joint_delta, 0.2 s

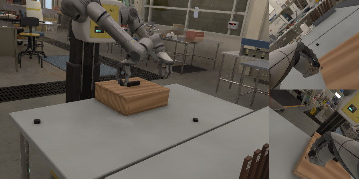R joints 90 40 -117 71 -43 85 30, 551 -161 174, -2 0 -100, -100 0 2, 21, tips 15 31 134, 26 67 135, 7 68 135, -11 46 60. L joints 25 35 -42 131 12 -98 60, 546 163 175, 2 -1 -100, -100 -1 -2, 20, tips 15 -30 134, 26 -67 135, 7 -67 135, -11 -46 60. Torso joints 795. Base. Camera 1502 -966 529, -69 65 -30, 66 75 10

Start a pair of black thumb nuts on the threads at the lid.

R504499493501506497497485t499515496i499493498m500493497r500499501 L500500500500500500500485t496487496i499506498m500506498r500501501 B500500500
